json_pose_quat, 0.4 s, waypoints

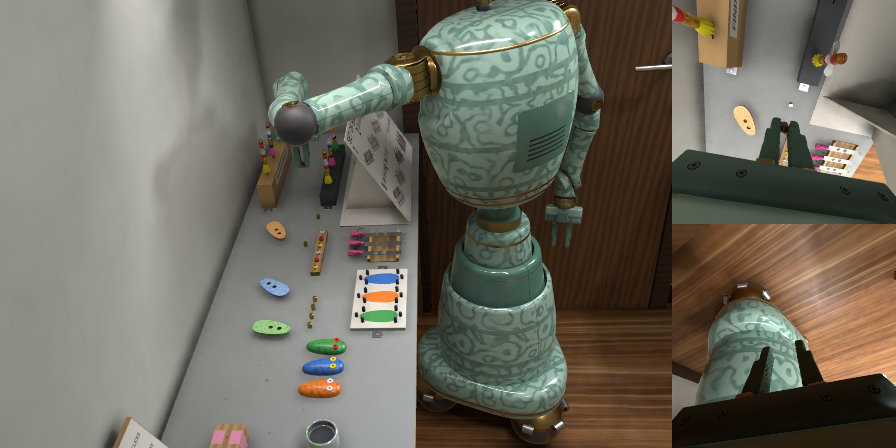R 52 -325 470, -23 30 -93, -80 -60 1, 30. L 293 430 971, -1 0 -100, -62 -79 0, 11. Base. Camera -1175 1123 1866, 73 -38 -56, -53 -84 -11
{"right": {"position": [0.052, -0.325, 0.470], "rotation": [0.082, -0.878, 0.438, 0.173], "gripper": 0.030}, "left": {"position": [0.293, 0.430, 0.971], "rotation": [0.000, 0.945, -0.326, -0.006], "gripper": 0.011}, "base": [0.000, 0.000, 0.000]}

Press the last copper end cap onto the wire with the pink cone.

{"left": {"position": [0.389, 0.315, 0.986], "rotation": [0.000, 0.946, -0.326, -0.004], "gripper": 0.000}}
